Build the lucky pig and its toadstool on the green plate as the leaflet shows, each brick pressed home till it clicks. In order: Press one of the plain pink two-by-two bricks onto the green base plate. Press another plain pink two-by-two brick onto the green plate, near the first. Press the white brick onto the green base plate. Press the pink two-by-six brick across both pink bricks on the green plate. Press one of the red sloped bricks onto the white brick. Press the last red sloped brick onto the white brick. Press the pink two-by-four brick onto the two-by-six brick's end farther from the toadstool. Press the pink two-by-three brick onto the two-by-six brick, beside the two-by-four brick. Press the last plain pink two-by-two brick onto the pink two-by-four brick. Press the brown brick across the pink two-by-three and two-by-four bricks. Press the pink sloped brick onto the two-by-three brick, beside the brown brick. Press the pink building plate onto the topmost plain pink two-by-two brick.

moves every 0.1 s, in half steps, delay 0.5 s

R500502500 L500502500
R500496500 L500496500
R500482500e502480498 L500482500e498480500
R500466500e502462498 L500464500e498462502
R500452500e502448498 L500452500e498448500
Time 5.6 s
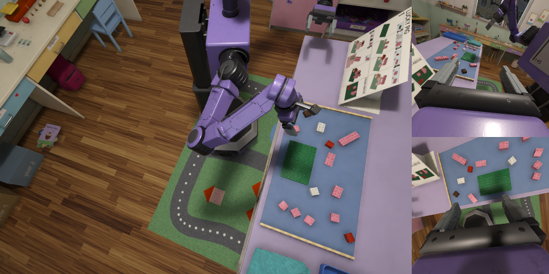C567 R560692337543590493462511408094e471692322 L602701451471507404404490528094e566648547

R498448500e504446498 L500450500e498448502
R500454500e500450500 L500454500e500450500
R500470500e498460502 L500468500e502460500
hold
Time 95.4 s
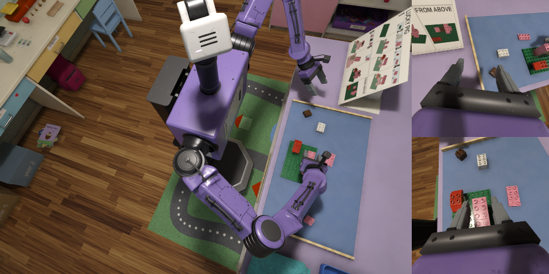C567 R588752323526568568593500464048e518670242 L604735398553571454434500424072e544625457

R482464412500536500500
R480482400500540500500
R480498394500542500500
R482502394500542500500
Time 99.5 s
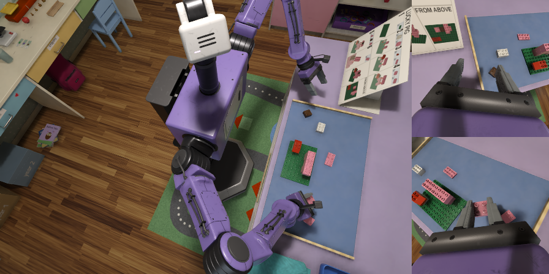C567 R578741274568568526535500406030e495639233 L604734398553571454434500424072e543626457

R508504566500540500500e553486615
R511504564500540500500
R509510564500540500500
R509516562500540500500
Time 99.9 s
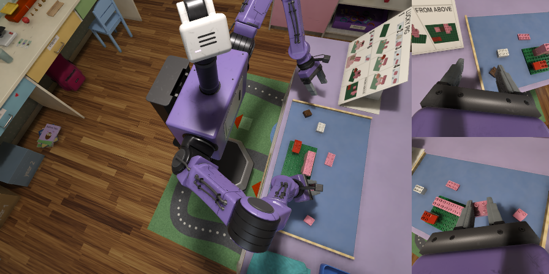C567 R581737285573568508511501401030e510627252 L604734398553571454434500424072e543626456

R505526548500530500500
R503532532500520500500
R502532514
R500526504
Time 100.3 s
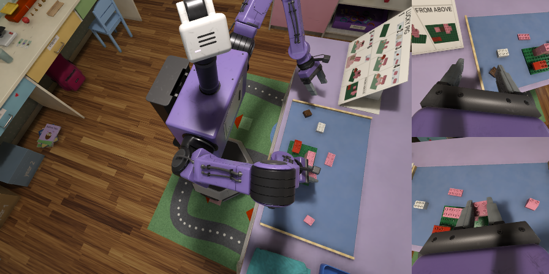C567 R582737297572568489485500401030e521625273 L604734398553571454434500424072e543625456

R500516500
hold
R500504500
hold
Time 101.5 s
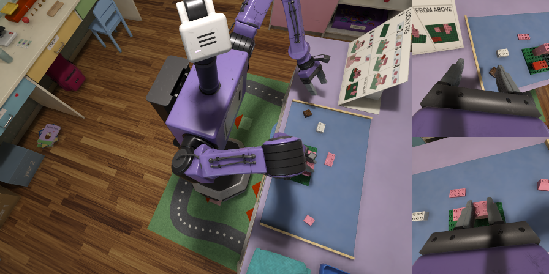C567 R584745307568568474464500407030e529633287 L604734398553571453434500424072e543626457

R502524500e506516486
Re506514486
hold
hold
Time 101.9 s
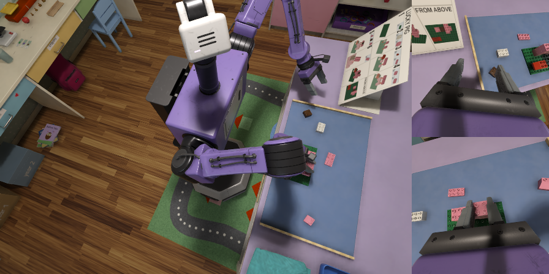C567 R584746307568568473464500407030e530634288 L604734398553571453434500424072e543626457

hold
hold
hold
R500512500500500502500 L520494484500506500500
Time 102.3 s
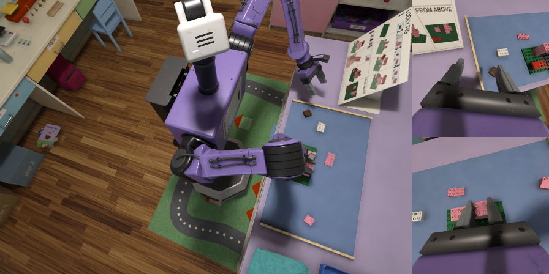C567 R584747307568568473464500407030e531635287 L603734398554570453434500425072e543626457

R500502500500500500510 L539486467500514500492
L555486445498526500500
L556490433498536498491
R500502500 L540494433498542498500
R500498500 L515498442498544496492e507598548
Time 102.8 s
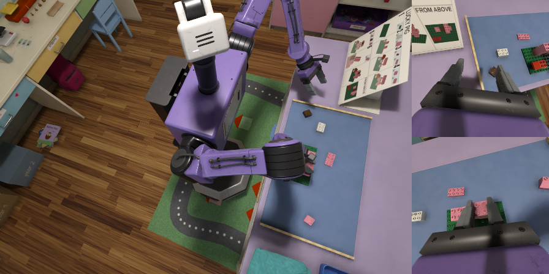C567 R584747307568568473464500407030e531635287 L603734398553571453434500425072e544626457

R500476500 L481504454496544498500e491592548
R498450498 L455512463496544498500e483576540
R492418488500498500500 L431536474496540498500e485562528
R483402474500496500500 L420564484496536498500e492554518
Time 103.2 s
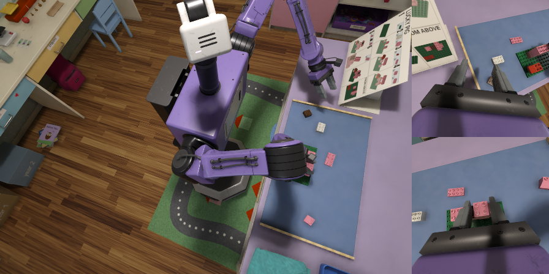C567 R584747307568568473464500407040e531635287 L613732388545570444422500437056e546632460

R469414445500492500500 L430592492496526500500e502556512
R458444423500488502500 L450604495498518500500e506578508
R454472401500486502500 L472596497
R459492389502484502500e424476402 L488576502
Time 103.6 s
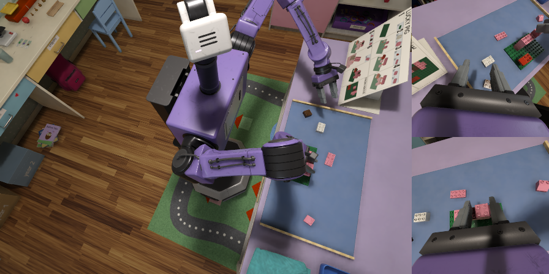C567 R584741307568569473464500407040e529632286 L609733380529569433408500461048e546649468

R469500381502484502500 L496546502
R477504375500484502500
R477504375500486500500
R469504375500486500500e398512414 L502504500
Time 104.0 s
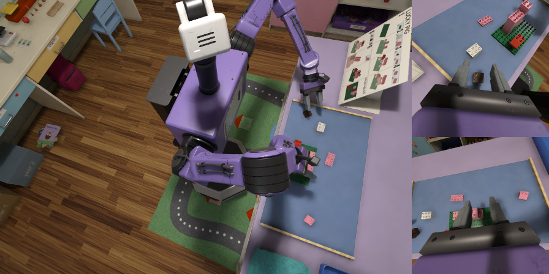C567 R578726297569569477469500405040e516619276 L597748379518567428403500476048e545660471

R455502381500486502500e386512425
R443502385500488502500e375514437
R428502394500488502500
R420506402500488502500
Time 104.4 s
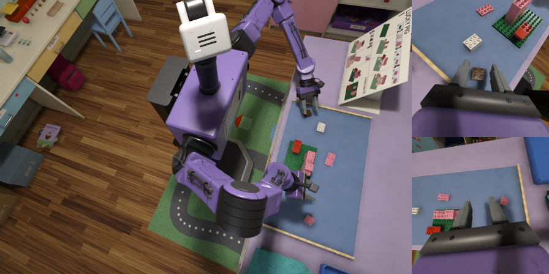C567 R573726278570570484478500402040e502616257 L596756379518567428403500476048e546668471

R422512424498488502500e385522475 L500504498
R433520448498490500500e434504496
R443524465498494500500e482484514
R449528473500494502500e506476520
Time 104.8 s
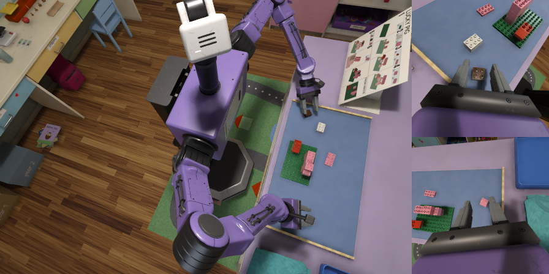C567 R564726253571570492488501401040e482619241 L597756379518567428403500476048e546668471

R460534485e514488508
R470540493500496502500e520502498
R484530498
hold
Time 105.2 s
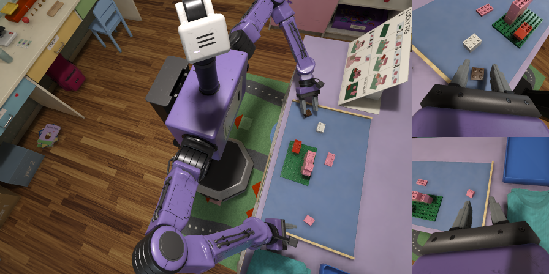C567 R550728240571570497496500400040e461624235 L596756379518567428403500476048e546668471

R500504500
hold
hold
hold
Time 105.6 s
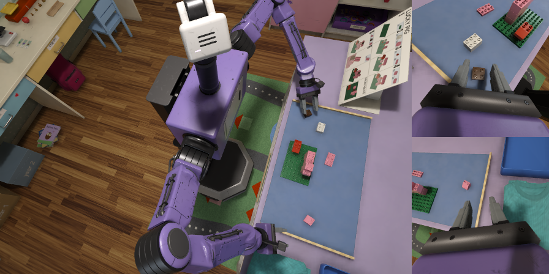C567 R543734238571571499498500400040e462622236 L596756379518567428403500476048e546668471

hold
L502504498
L502504498
hold
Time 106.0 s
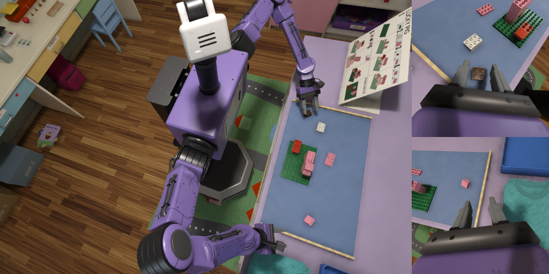C567 R543734238570571499498500400040e463623236 L596756379518567428403500476048e546668471

L502504498
hold
hold
hold
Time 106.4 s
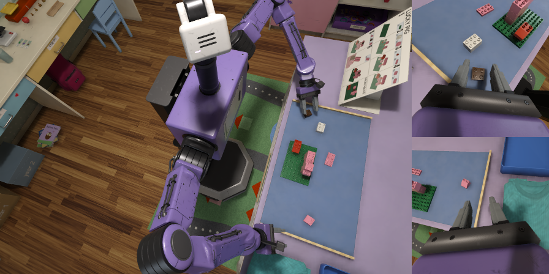C567 R543735238570571499498500400040e463623236 L596756379518567428403500476048e546668471

L500522500500492500500
L500538502500486500500
L500542502500488500500
L502532500
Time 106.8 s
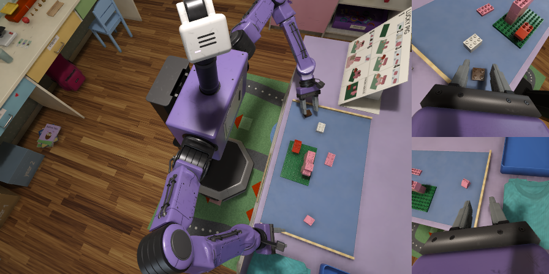C567 R543734238570571499498500400040e463623236 L597756379518567428403500476048e547668471

L502520500
hold
hold
L502502500500500500460
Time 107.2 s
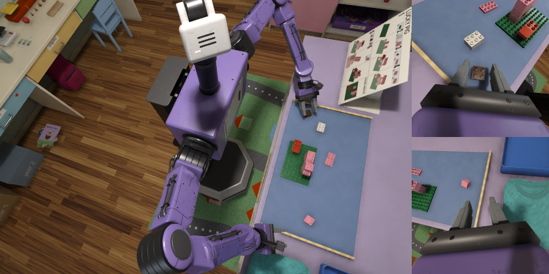C567 R543734238570571499498500400040e463623236 L596760379521567429404500471048e548668470

L502502498500500500460
L502504498500500500460
L500504500500500500490
L500500500500500500490
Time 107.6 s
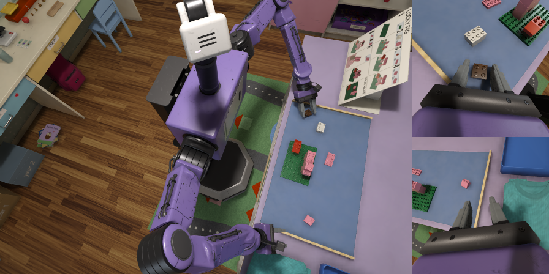C567 R543734238570571499498500400040e463623236 L597763379522567429405500470048e549670469

L500482500500500500490
L500462498e482484514
Re504494500 L500446492e482472512
L496442488500502500500e490456502
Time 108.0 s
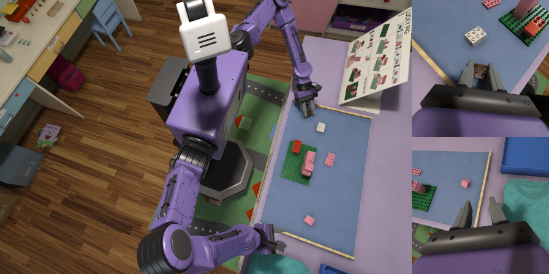C567 R543734238570571499498500400040e463623236 L597763379522567429405500470030e549670469

L498440486500504500500e502444494
L499434478500508500500
L493428456500514500500
L488432430500522500500
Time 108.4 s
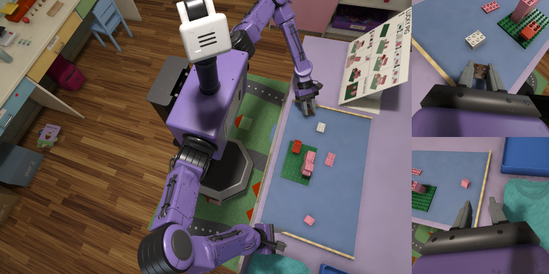C567 R543735238570571499498500400040e464623236 L597759379522567429405500470030e548668470

L482452406500528500500
L480474392500532500500
L479490383498534500500
L477498381498536500500
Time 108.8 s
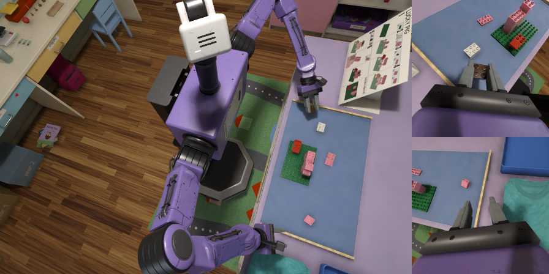C567 R543735238570571499498500400040e464623236 L596746376520567429404500473030e547660470

L477502381498536500500
L477502383498536500500
L477502383498534500500e558522411
L477504383498534500500
